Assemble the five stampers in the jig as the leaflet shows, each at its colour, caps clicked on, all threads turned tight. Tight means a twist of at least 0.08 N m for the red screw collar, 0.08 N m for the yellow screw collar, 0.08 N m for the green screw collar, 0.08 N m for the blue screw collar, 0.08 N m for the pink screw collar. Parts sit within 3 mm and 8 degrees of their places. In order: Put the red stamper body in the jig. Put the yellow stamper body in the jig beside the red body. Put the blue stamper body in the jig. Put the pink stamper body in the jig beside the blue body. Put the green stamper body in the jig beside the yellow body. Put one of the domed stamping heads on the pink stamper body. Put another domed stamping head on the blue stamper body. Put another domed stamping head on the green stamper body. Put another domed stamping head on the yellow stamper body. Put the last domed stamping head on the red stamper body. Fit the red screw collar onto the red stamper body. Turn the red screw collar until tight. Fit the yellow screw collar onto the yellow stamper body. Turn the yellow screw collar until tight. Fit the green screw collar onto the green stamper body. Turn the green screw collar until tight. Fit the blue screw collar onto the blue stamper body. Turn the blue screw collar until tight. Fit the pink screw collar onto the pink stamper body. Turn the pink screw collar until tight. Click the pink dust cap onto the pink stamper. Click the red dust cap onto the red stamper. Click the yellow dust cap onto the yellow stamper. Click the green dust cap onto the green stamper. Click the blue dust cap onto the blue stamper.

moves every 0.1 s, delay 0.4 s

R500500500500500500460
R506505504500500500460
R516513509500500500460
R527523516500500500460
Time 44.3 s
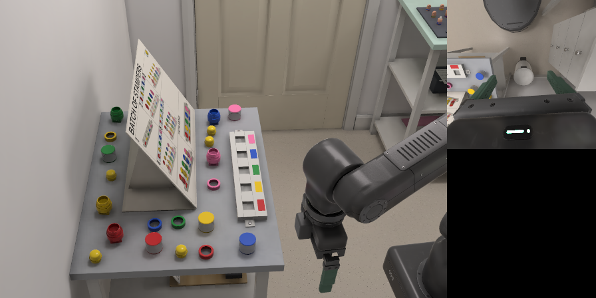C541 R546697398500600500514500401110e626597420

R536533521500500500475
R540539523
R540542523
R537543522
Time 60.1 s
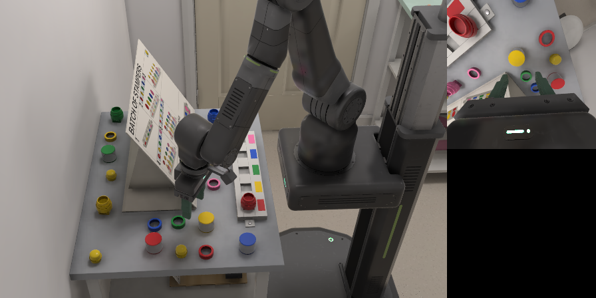C541 R482736466493600504457501410058e529598480

R443500513501505502500
R450498525501501502500
R460496538500498502500
R471497543500496501500
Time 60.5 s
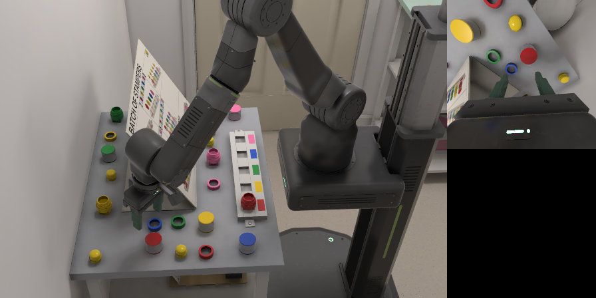C541 R455737458489599509440501420058e516608475

R482502537500497501500
R490507526500498501500
R496506513
hold
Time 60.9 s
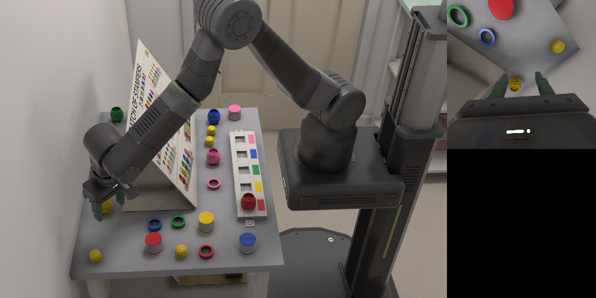C541 R433737467487599511438500422058e504615479

R501499500
hold
hold
hold
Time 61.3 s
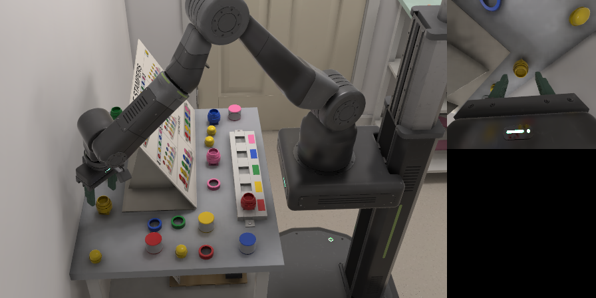C541 R427739479486599510440500420058e500616485

R501499501
R502499501
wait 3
R500511501500499500500
R500522501
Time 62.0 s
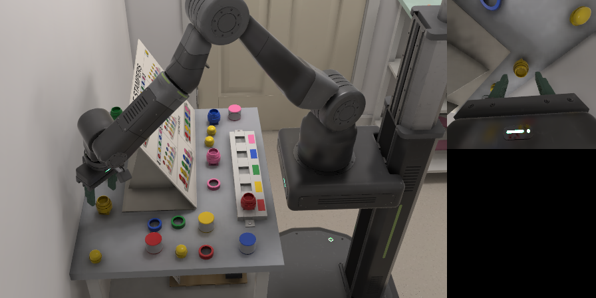C541 R427739479486599510440500420058e500616485

R501525501
R501519500
R501511500
R501505500500500500475
hold
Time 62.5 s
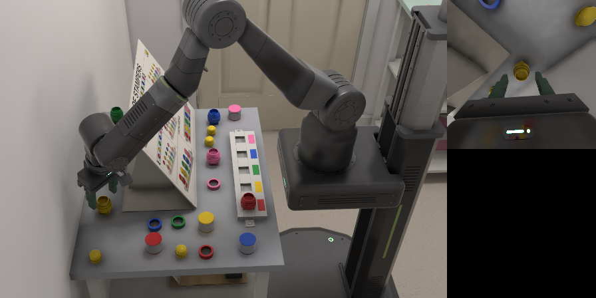C541 R427743479486599510441500419058e498619484

hold
hold
hold
hold
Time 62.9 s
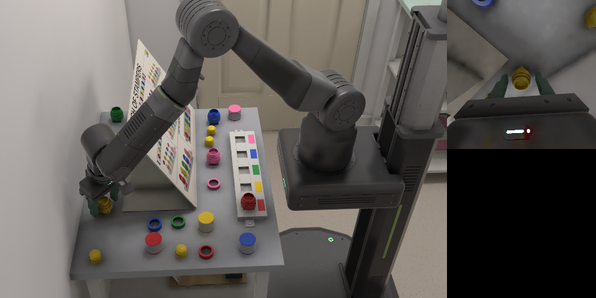C541 R427749479486599510441500419058e495622483

R501498500
R501490498500498500500
R503481493500494500500
R509479481499484499500
R517481470499474498500
